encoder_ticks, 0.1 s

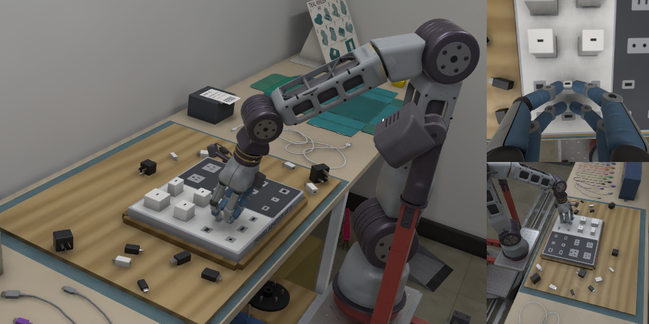R joints -34 -9 131 -11 48 131, 635 172 75, 23 -2 -97, 0 -100 2, 11, tips 18 -13 146, 18 14 146, -18 10 145, -18 -10 145. Torso joints 243. Base. Camera 108 1214 789, 39 -81 -45, -87 -48 11
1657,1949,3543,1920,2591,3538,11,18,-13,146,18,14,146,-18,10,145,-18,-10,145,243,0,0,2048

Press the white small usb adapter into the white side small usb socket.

1655,1946,3548,1921,2592,3541,0,18,-8,145,18,7,144,-18,7,144,-18,-7,144,243,0,0,2048
